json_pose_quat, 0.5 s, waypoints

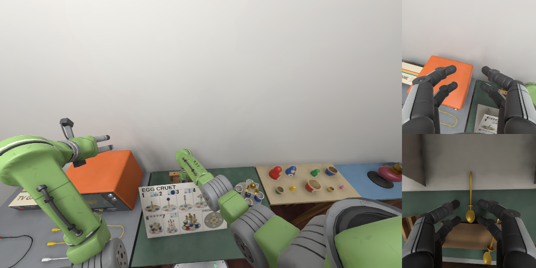R 512 0 842, -23 -4 -97, 5 100 -5, 32, tips 18 -24 147, 18 24 146, -18 24 147, -18 -24 147. L 507 319 1302, 76 12 -64, 15 -99 0, 46, tips 18 31 146, 18 -32 146, -18 -31 147, -18 31 146. Base. Camera 115 -12 1678, 72 -11 -69, -16 -99 0
{"right": {"position": [0.512, 0.000, 0.842], "rotation": [0.117, -0.026, -0.993, 0.023], "gripper": 0.032, "thumb": [0.018, -0.024, 0.147], "index": [0.018, 0.024, 0.146], "middle": [-0.018, 0.024, 0.147], "ring": [-0.018, -0.024, 0.147]}, "left": {"position": [0.507, 0.319, 1.302], "rotation": [0.032, -0.904, -0.069, -0.421], "gripper": 0.046, "thumb": [0.018, 0.031, 0.146], "index": [0.018, -0.032, 0.146], "middle": [-0.018, -0.031, 0.147], "ring": [-0.018, 0.031, 0.146]}, "base": [0.000, 0.000, 0.000]}

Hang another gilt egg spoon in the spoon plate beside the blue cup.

{"right": {"position": [0.518, 0.000, 0.841], "rotation": [0.106, -0.026, -0.994, 0.022], "thumb": [0.018, -0.025, 0.147], "ring": [-0.018, -0.025, 0.146]}, "left": {"rotation": [0.033, -0.904, -0.068, -0.421]}}
